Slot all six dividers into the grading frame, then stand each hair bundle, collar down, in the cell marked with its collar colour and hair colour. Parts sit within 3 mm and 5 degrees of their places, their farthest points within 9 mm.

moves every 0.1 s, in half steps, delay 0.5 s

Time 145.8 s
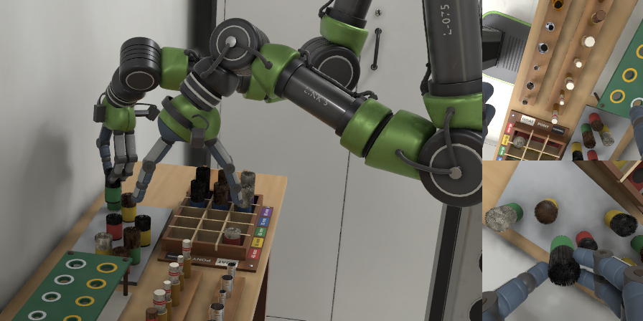C521 R445632584493600495559500420022t500480645i512518647m488519647e545578589 L483609508500600500401500487126t500575645i512426647m488426647e574577471

R584524520
R555522512
R528514506
R512506502
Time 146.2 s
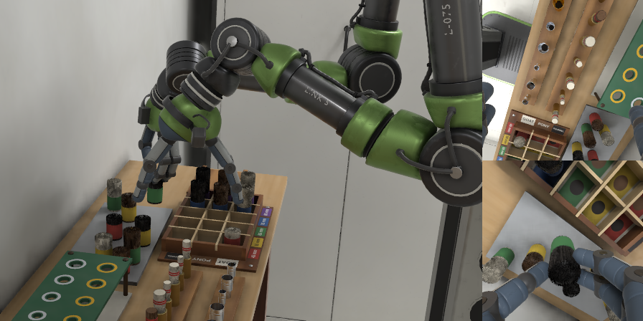C521 R465634589493600495559500420021t500480645i512518646m488519647e565580593 L484609508500600500401500487126t500575645i512426647m488426647e574577471

R504502500
hold
hold
R502518499
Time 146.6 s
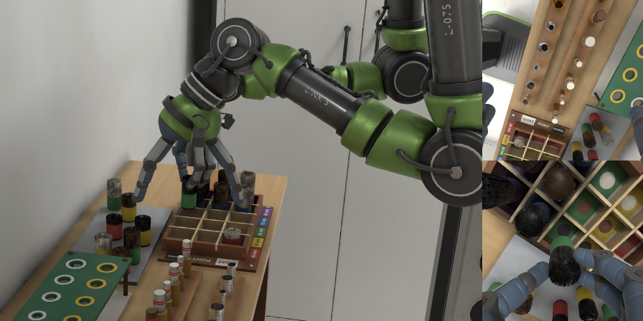C521 R480638593493600495559500419021t500480645i512518646m488519647e579579595 L484609508500600500401500487126t500575645i512426647m488426647e574577471

R502534499
R502542499
R502538499
R502530499
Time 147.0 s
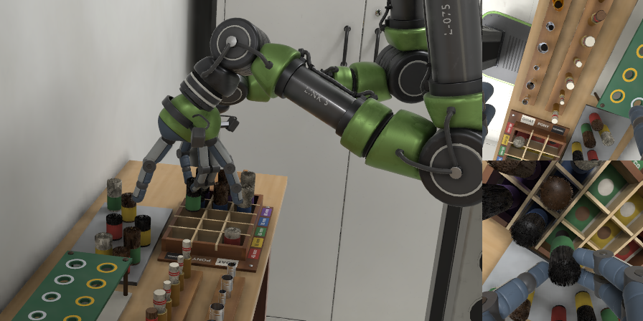C521 R482639593493600495559500419021t500480645i512518646m488519647e581579596 L483609508500600500401500487126t500575645i512426647m488426647e574577471

R502522499
hold
hold
hold
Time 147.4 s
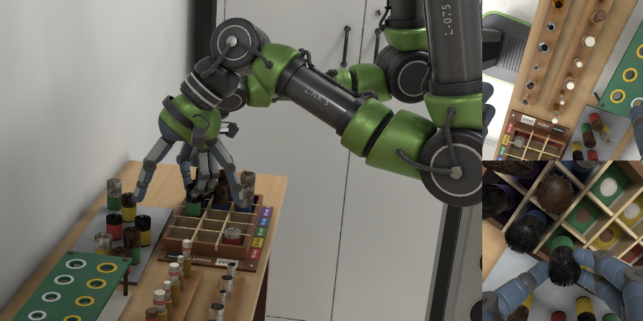C521 R482643593493600495559500419021t500480645i512518646m488519647e580579596 L484609508500600500401500487126t500575645i512426647m488426647e574577471

R502502499t500508498i500493498m500492498
Rt500503499i500498499m500497499
Rt500499500i500501500m500501500
Rt500498500i500502500m500502500
